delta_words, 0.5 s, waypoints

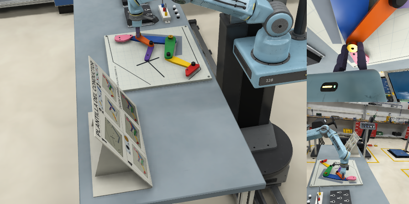R -122 1013 1747, 0 100 1, -1 1 -100, 23. Base. Camera 1061, -3 64 77, 100 5 0

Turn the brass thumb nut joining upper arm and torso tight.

R left 10 down 1 away 6 cw 66 close 23 B500500500
